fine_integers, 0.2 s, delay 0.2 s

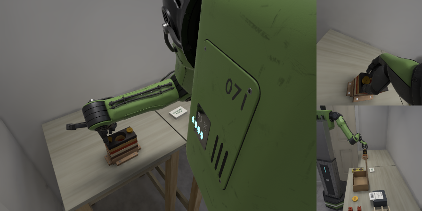R 291 -429 139, 0 0 -100, -10 -100 0, 36, tips 15 21 124, 23 72 125, 6 73 125, -10 40 65. Base. Camera 199 109 686, -15 -77 -62, -98 21 -2
29087,-42917,13851,31372,-1544,20,3614,1480,2124,12413,2348,7219,12501,639,7258,12548,-1008,4017,6547,0,0,0

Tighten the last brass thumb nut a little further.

29036,-42905,15737,31160,-1610,-57,3660,1445,2127,12417,2347,7234,12502,637,7352,12551,-1011,4016,6546,-7,0,3
